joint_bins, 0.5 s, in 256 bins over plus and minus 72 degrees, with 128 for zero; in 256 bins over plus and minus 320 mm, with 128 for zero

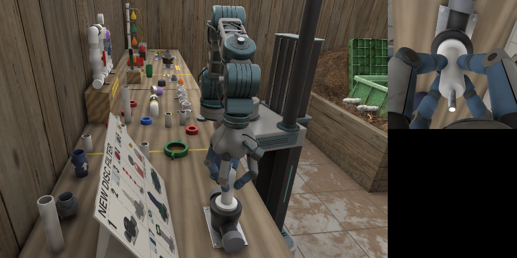R joints -18 -55 27 89 1 64 115, 347 454 152, 0 -1 -100, 73 -68 1, 25, tips 0 -22 157, 22 0 157, 0 21 157, -22 0 157. Torso joints 577. Base. Camera 629 947 558, -31 -85 -43, -94 33 4

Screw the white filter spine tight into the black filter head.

121 137 125 133 128 126 206 15 128 128 128 128 128 128 128 128 128 128 128 128 128 128 128 128
